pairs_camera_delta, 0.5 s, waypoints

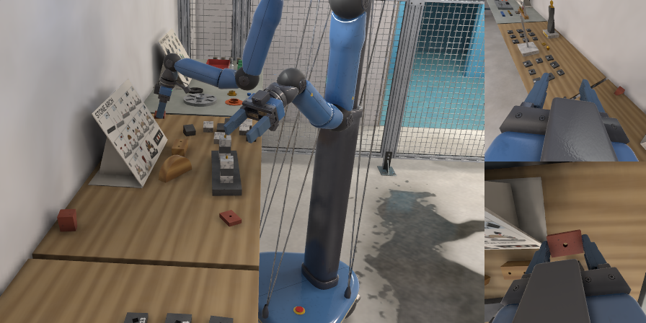R -350 -211 2021, -29 87 40, -8 -44 90, 64. L -5 -72 1150, -61 62 -48, -76 -30 58, 62. Base. Camera 796, 3 -90 -43

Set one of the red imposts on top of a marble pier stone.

R: position x=+146 y=+28 z=-119 rotation rx=-0.4 ry=+0.6 rz=-0.1 grip=-8 | L: position x=+0 y=+0 z=+0 | base forward=+0 left=+0 turn_left=+0.0
